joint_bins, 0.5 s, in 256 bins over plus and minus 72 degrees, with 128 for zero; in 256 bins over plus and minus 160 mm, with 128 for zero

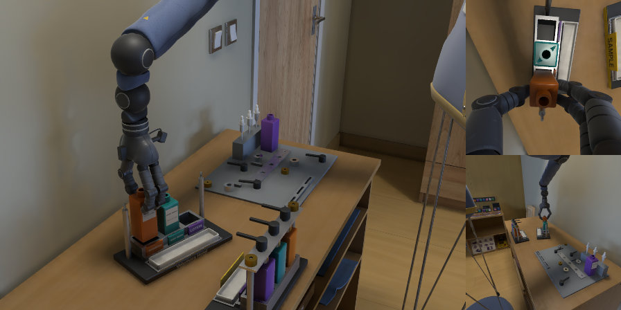R joints 90 19 -114 78 -67 5 18, 862 -85 164, -2 0 -100, -66 75 1, 41, tips 0 -32 176, 15 32 178, -15 32 178. Torso joints 885. Base. Camera 705 1090 841, -5 -90 -43, -100 5 1

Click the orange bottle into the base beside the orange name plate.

127 128 128 127 129 127 127 44 128 128 128 128 128 128 128 128 128 128 128 128 128
